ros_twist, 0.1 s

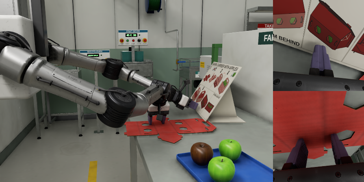R 575 80 872, -1 37 -93, -100 -3 0, 50. L 821 223 895, 89 4 -45, 5 -100 0, 0. Base. Camera 336 -967 1209, 14 97 -18, 99 -14 -2

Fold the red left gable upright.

right_twist: {linear: {x: -0.088, y: 0.009, z: 0.064}, angular: {x: -0.09, y: 0.00, z: -0.08}}
right_gripper: {position: 0.088}
left_twist: {linear: {x: -0.030, y: -0.175, z: 0.006}, angular: {x: 0.00, y: 0.00, z: -0.33}}
left_gripper: {position: 0.000}
cmd_vel: {linear: {x: -0.002, y: 0.002}, angular: {z: 0.01}}
